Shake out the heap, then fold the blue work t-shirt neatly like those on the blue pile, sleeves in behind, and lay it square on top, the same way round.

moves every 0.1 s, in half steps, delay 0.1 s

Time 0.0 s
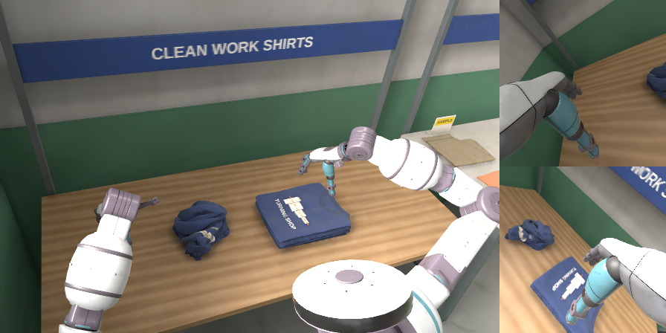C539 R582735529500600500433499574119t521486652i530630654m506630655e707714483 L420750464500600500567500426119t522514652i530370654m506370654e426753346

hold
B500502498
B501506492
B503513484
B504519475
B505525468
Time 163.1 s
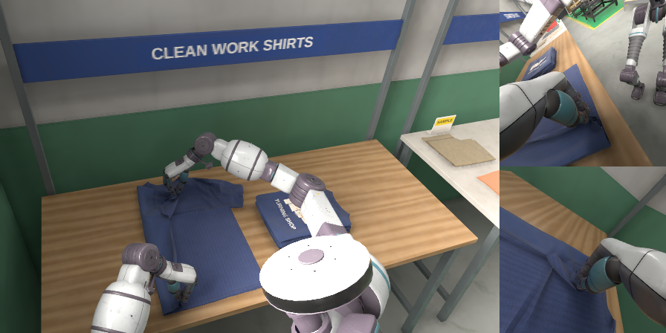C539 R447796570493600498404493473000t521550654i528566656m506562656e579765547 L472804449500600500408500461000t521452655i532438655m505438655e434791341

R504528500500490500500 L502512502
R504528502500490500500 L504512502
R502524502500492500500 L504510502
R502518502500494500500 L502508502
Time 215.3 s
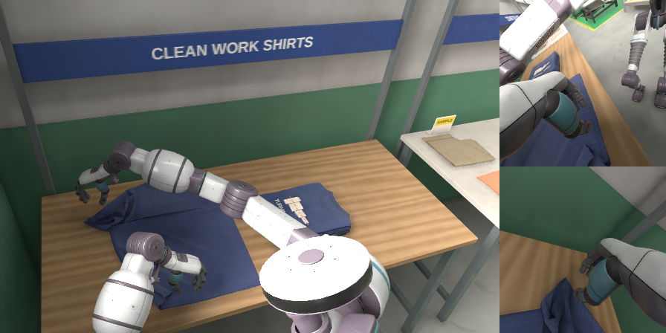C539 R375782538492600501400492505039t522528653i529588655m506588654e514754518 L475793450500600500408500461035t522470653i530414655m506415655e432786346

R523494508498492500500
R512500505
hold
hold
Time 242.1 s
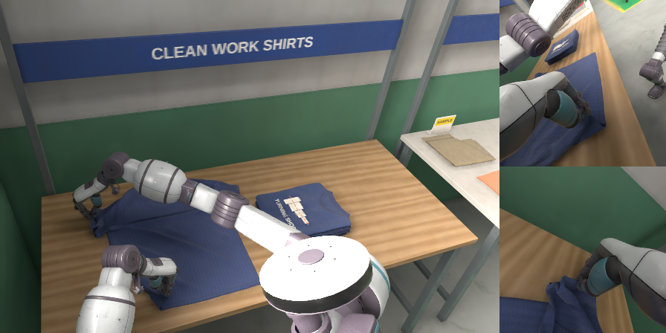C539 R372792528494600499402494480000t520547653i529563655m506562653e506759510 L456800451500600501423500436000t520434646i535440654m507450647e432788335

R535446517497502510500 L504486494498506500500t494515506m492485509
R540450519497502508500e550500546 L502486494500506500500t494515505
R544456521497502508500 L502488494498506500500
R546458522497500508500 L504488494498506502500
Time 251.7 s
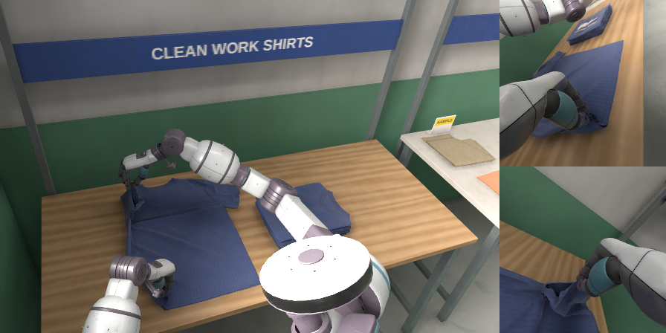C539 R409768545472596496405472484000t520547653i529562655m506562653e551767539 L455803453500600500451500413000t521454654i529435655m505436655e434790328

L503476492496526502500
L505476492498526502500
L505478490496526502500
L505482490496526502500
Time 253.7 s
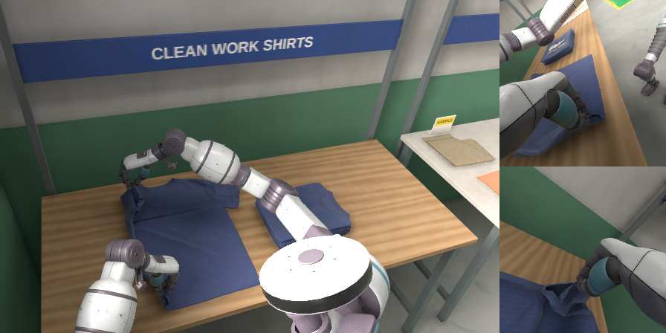C539 R410768546471596496406471484000t520547653i529562655m506562653e552767539 L457795448496600496422494438000t521454654i529435655m505436654e430783336

R546506522499500508500 L508498495496510506500
R550512524499502508500 L510500495496512506500
R550514522499502508500 L510500495494512506500
R548520522496500506500 L510500497494512506500
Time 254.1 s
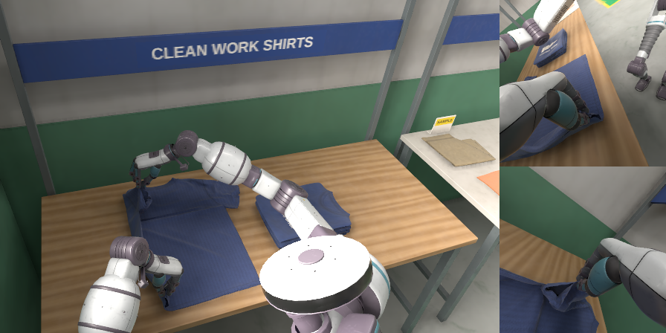C539 R419770550466594496407466485000t520547653i529562655m506561653e562771542 L459795447491599495417489445000t521454654i529435655m505436654e430782337

R546522522496500506500 L510500499494512506500
R544526523498500506500 L512502501495510508500
R544528521498502506500 L514506501495510508500
R542532521498502506500 L516508501495510508500
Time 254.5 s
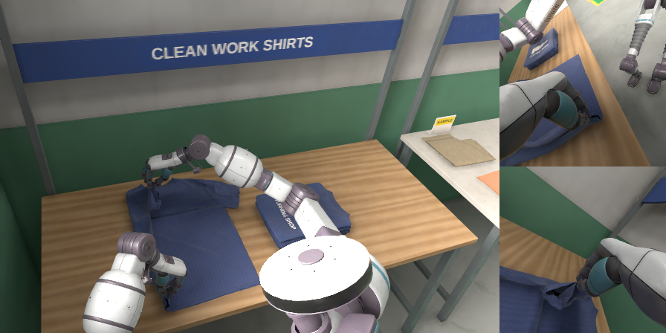C539 R428774554462592495409461486000t520547653i529562655m506561653e574775543 L461796447485599492414483452000t521454654i529435655m505436654e429780341

R540534519499500508500e558512503 L516510503495510508500
R538536519499500508500 L516512503495510510500
R535538517498502506500 L516514505495508510500
R531538512498502506500 L514516505495506510500
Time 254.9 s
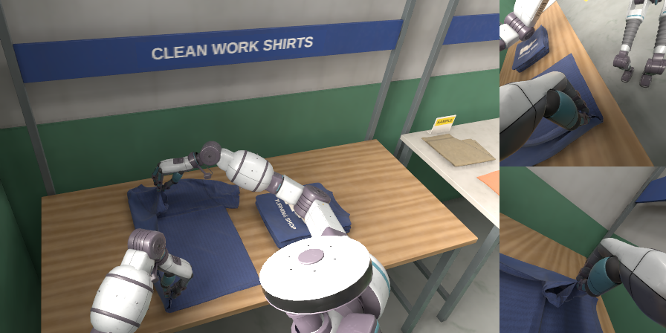C539 R436781558457590495411456487000t520547653i529562655m506561653e586777544 L464798447478597490412475459000t521454654i529435655m505437654e429778345

R525532510498500506500 L512516505497506508500
R517526509 L510514503498504506500
R513518507498500502500 L506510504498502504500
R506510504 L502506502498502502500
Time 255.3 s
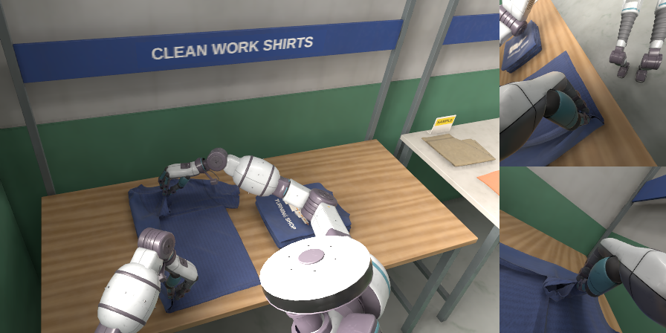C539 R440787560454588494412453488000t520547653i529562655m506561653e593781543 L466801448472595489413470462000t521454654i529435655m505437654e430778348

hold
hold
hold
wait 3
Re506482506
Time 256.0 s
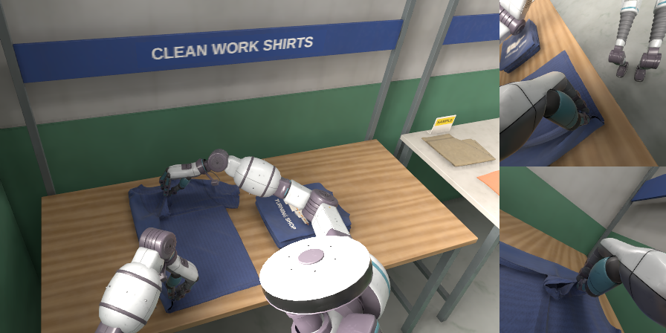C539 R441788560453588494413453488000t520547653i529562655m506561653e594781543 L466801448471595488413469463000t521454654i529435655m505437654e430778349

Re511466511
R500498500e513454515
Re513454513
Re511456511
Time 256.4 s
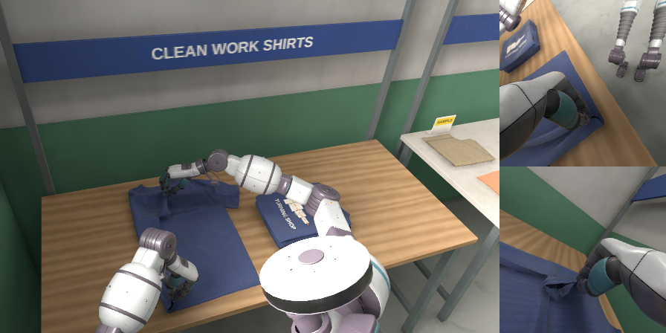C539 R441788560454588494412453488000t520547653i529562655m506561653e596775545 L466801448471595488413469463000t521454654i529435655m505437654e430778349

Re511458509
Re507458509
Re509462507
Re505462508
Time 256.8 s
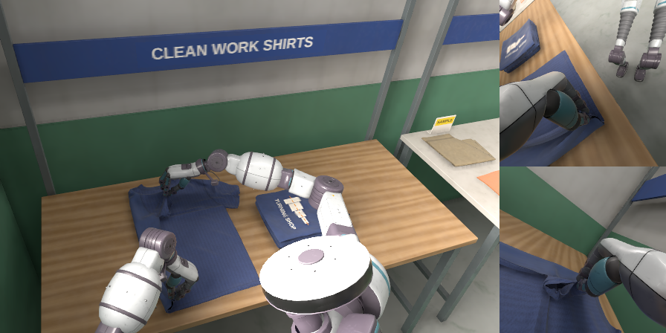C539 R441788560454588494412453488000t520547653i529562655m506561653e598766547 L466801448471595488413469463000t521454654i529435655m505437654e430778349

R500498500e504464506
Re502464506
hold
hold
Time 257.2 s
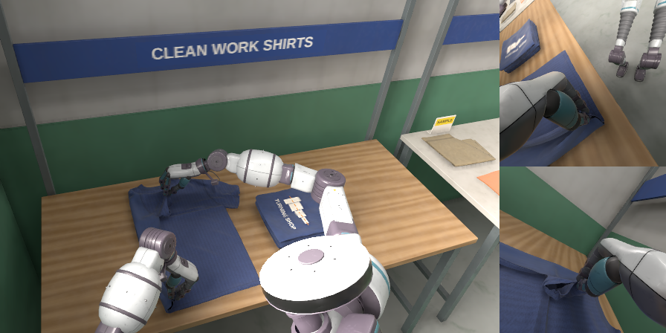C539 R441788560454588494412453488000t520547653i529562655m506561653e599759548 L466801448471595488413469463000t521454654i529435655m505437654e430778349

hold
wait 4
R502504500 L498496498502498498500
R504508502 L492494497504498494500
R504512502502500502500 L484492495505498490500
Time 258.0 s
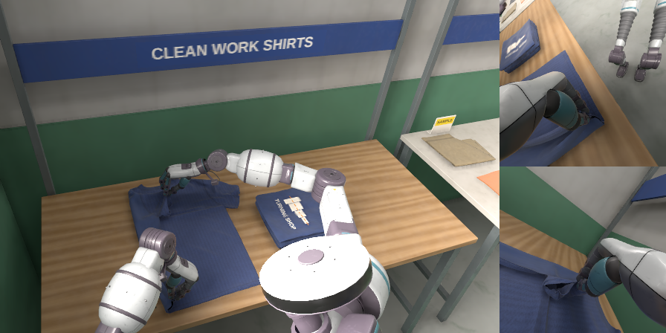C539 R441788560454588493412453488000t520547653i529562655m506561653e599758549 L466801448472595488413470462000t521454654i529435655m505437654e429779348

R504514504 L477492494505496488500
R504516504 L473492492505496486500
R506516504 L469494490505496486500
R506516502 L467498491507496485500
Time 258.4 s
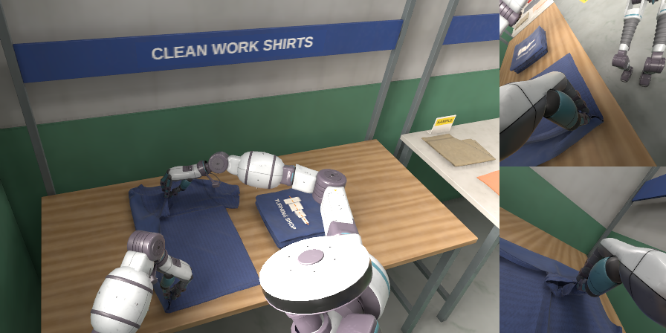C539 R442791561453588494413453488000t520547653i529562655m506561653e600759548 L462799447480598491411478459000t521454654i529435655m505437654e430780344

R504516502498502502500 L461502489507494487500
R504516502 L459504487507494487500
R504518502500500502500 L455504486507494487500
R504516502 L455508486505492488500e503506466
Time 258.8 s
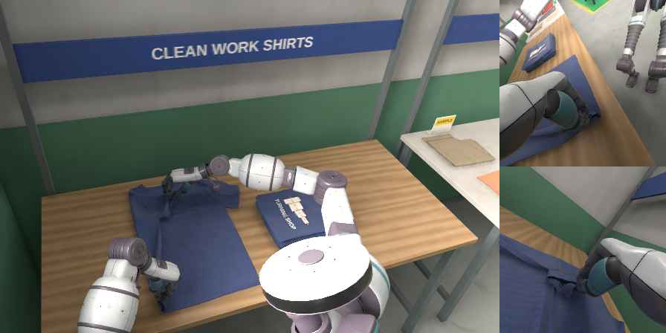C539 R443794561452588494413452489000t520547653i529562655m506561653e602761548 L455799445490599496411489455000t521454654i529435655m505436654e430783338

R504516502500500502500 L455512488505492492500
R504516502 L455516490504492494500
R504520502 L459522491504492494500
R502516502 L467524493
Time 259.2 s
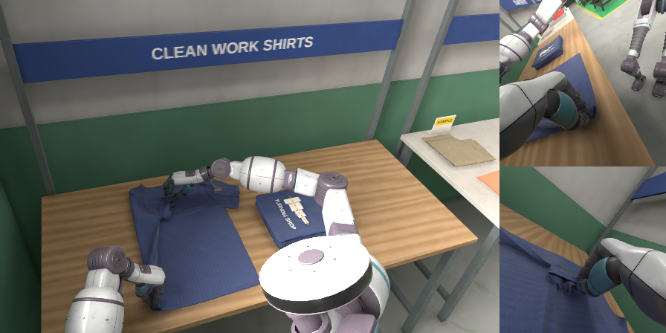C539 R444798561451587494414451488000t520547653i529562655m506561653e603762548 L446802443498600499413497450000t521454654i529435655m505436654e431785331

R502514502500502502500 L475524494502498498500
R502508500 L484520495
R502506500e502496500 L490516497
R500502500e500496500 L496510498
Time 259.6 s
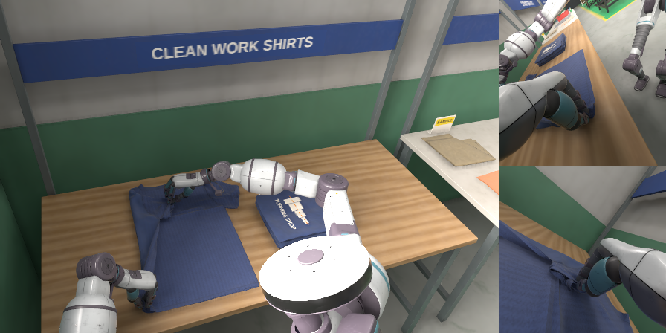C539 R444801562450587495414450489000t520547653i529562655m506561653e603763547 L441806442500600500414500448000t521454654i529435655m505436654e432787329

Re500498500
hold
hold
hold
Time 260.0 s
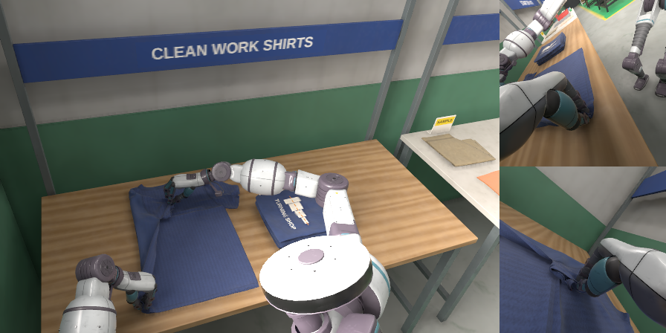C539 R444801562450587495414450489000t520547653i529562655m506561653e603763547 L440808442500600500414500448000t521454654i529435655m505436654e433787328

L498502500t504467486
L498506500t503479491i500512494m501502497
L496506498t501501498i501492499m501487500
L492502497t500517499i500481500m501477501
L490500495t500521500i500477499m500480500
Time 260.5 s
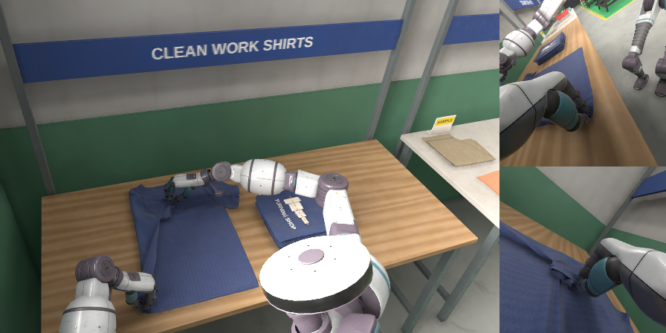C539 R444801562450587495414450489000t520547653i529562655m506561653e603763547 L439808441500600500414500448003t521453652i530431654m506429654e433788328

L490500497t500519501i500481500m500485500
L490500497t500508501i500492500m500494500
L490498497t500502500
L490496495t500499500i500501500
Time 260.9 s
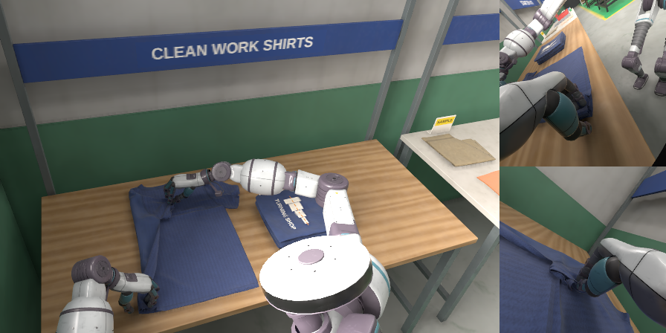C539 R444801562450587495414450489000t520547653i529562655m506561653e603763547 L437808441500600500414500448043t521474653i530410655m506411654e433787328

L490492497t500499500
L492482497
L494474496
L494470496
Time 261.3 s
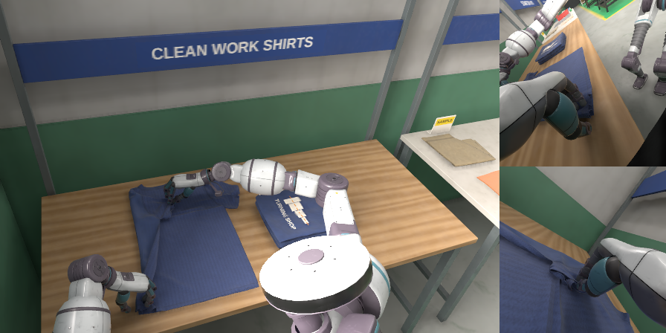C539 R444801562450587495414450489000t520547653i529562655m506561653e603763547 L435806440500600500414500448042t521473653i530411654m506411655e432786328

L494470498
L496480500
L498492500
hold
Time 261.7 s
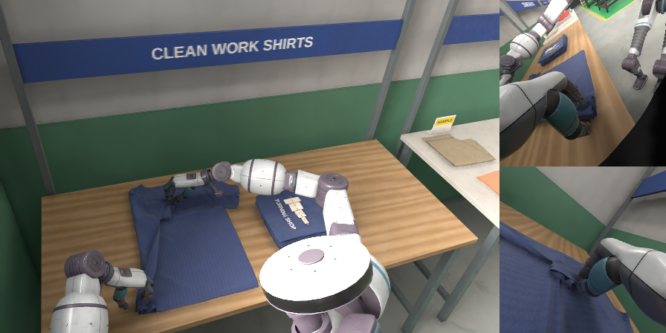C539 R444801562450587495414450489000t520547653i529562655m506561653e603763547 L434801440500600500414500448042t521473653i530411654m506411655e431784328

hold
L500500500500502500500t500496500i500503500m500504500
L502500502500504500500t500495500i500505500m500505500
L502500504500506500500t500495500m500505500
L502502504500508500500t500495500i500505500m500505500
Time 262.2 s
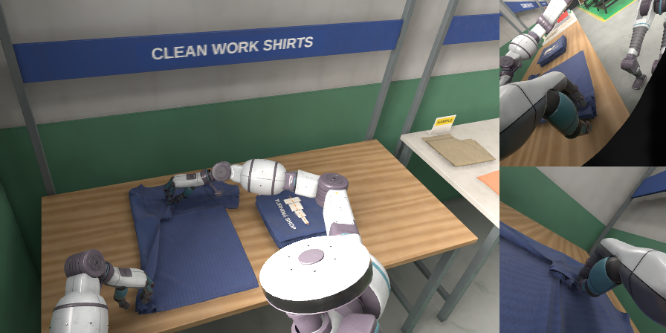C539 R444801562450587495414450489000t520547653i529562655m506561653e603763547 L434801440500600500414500450034t522469653i530415655m506414655e431784329

L502504504500510500500t500496500i500505500m500505500
L502506502500510500500t500499500i500501500m500501500
L500506504500508500500t500493498i500504499m500503499
L500506504498508500500t500499500i500501500m500502500
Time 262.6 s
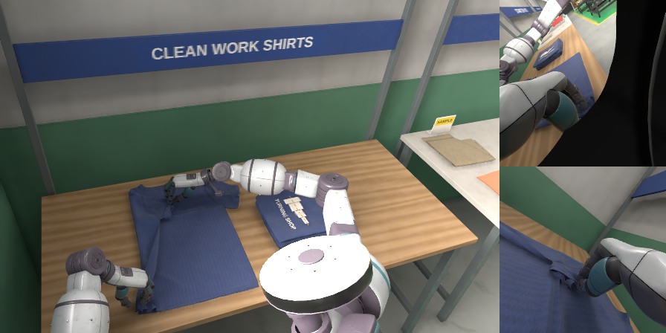C539 R444801562450587495414450489000t520547653i529562655m506561653e603763547 L435802440500600500410500456026t522466653i530419654m506419655e431784331

L502508504498508500500t500496499i500502499m500502499
L502508504500510500500t501491498i500506499m500503499e499496508
L502512502500510500500t500501500i500500501m499500500
L500514502500510500500t500499500i500500501m500501500
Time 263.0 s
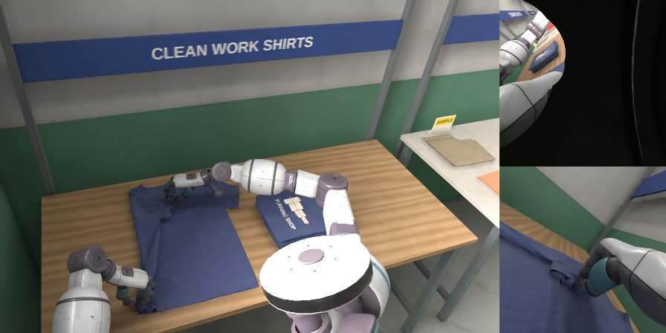C539 R444801562450587495414450489000t520547653i529562655m506561653e603763547 L435803441500600500408500461015t522458652i530423653m506422654e431784333

L502518502500508500500t499506502i500497501m500499501
L500518504500506500500
L500516502500504500500
L500512500500504500500
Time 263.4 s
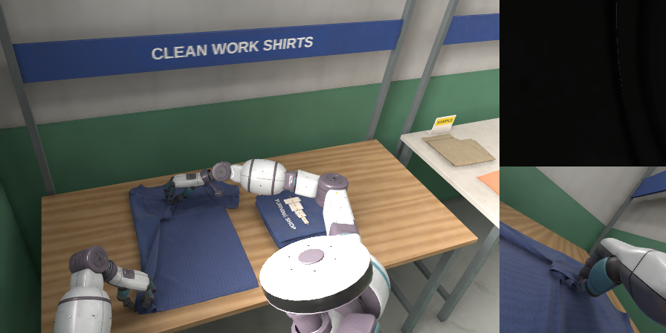C539 R444801562450587495414450489000t520547653i529562655m506561653e603763547 L435807442500600500406500466022t521463653i530421655m506421654e431785335

L502506500
hold
hold
hold
Lt500495500i500504500m500504500
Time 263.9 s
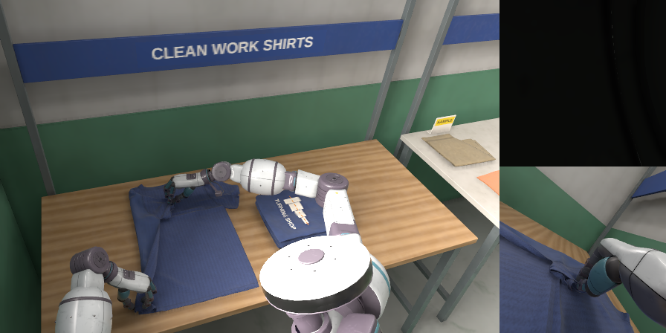C539 R444801562450587495414450489000t520547653i529562655m506561653e603763547 L435808442500600500405500468022t521464654i530421655m506421655e432786335

Lt500493500i500505500m500505500
Li500506500m500505500
Lt500494500i500506500m500505500
Lt500495500i500506500m500505500
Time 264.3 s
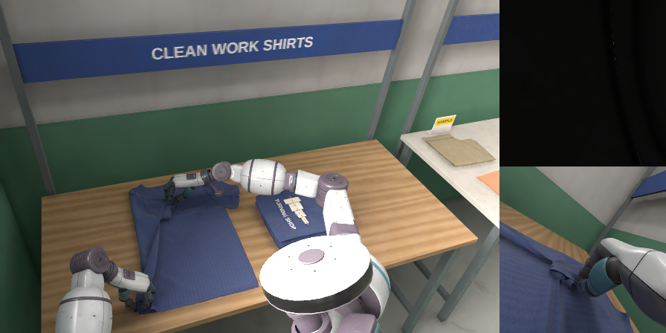C539 R444801562450587495414450489000t520547653i529562655m506561653e603763547 L435808442500600500405500468011t521457654i530426655m506426655e432786335

Lt500495500i500506500m500505500
Lt500495500i500506500m500506500
Lt500494500i500506500m500506500
Lt500494499i500507499m500506499
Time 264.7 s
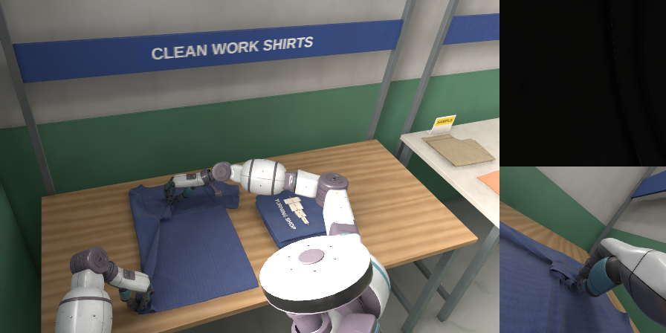C539 R444801562450587495414450489000t520547653i529562655m506561653e603763547 L435808442500600500405500468001t522453654i530432656m506432655e432786335

Lt500495499i500507498m500507499
Lt500489497i500508497m500504498
Lt502477492i499514494m501506496
Lt503467486i498521491m501509494
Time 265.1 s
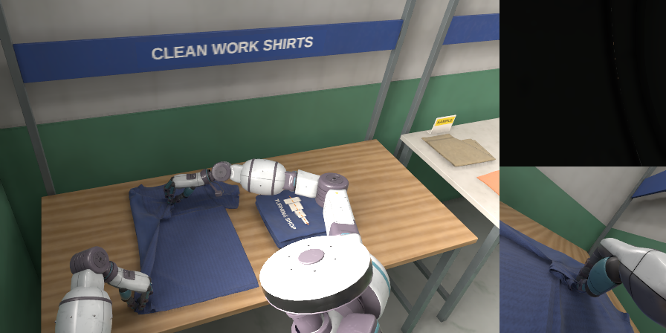C539 R444801562450587495414450489000t520547653i529562655m506561653e603763547 L435808442500600500405500468000t522453655i530434655m505435655e432786335

Lt504464485i498524490m501510495
Li496523490
hold
hold
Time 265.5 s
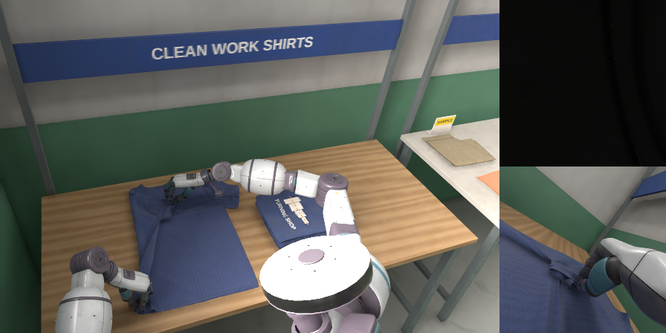C539 R444801562450587495414450489000t520547653i529562655m506561653e603763547 L435808442500600500405500468000t522450654i533435656m506437654e432786335

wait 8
L494494498
L490486497
L486480497
L486482497
